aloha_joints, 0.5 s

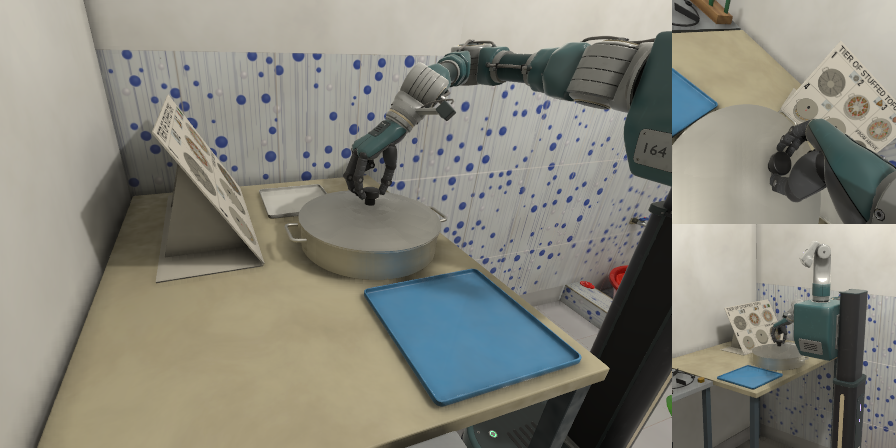R joints 105 89 -111 128 -121 57 -132, 454 -305 923, 1 -1 -100, 100 2 1, 34, tips 15 23 124, 25 72 125, 6 72 125, -10 43 56, -22 42 51. Torso joints 650. Base. Camera 787 320 1194, -34 -83 -45, -93 37 3
[1.826, 1.545, -1.944, 2.235, -2.118, 0.993, -2.305, 0.35, 0.015, 0.023, 0.124, 0.025, 0.072, 0.125, 0.006, 0.072, 0.125, -0.010, 0.043, 0.056, -0.022, 0.042, 0.051, 0.650, 0.000, 0.000, 0.000]

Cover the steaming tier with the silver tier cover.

[1.826, 1.545, -1.944, 2.235, -2.118, 0.992, -2.305, 0.52, 0.015, 0.014, 0.124, 0.024, 0.079, 0.125, 0.007, 0.079, 0.125, -0.010, 0.039, 0.064, -0.021, 0.039, 0.058, 0.650, 0.000, 0.000, 0.000]
